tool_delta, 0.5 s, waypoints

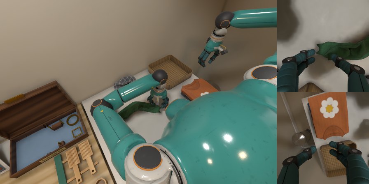R 359 524 599, 1 100 0, -93 0 -38, 33, tips 0 -26 145, 12 24 147, -12 25 146. L 67 679 423, 0 100 -1, -97 0 22, 40, tips 0 29 145, 12 -28 146, -12 -28 146. Base. Camera 1545, -6 79 61, 100 8 0

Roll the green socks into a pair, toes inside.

R500500500500500500501t500500500i500500500m500501500 L495504543500500505510t500505500i500495500m500495500
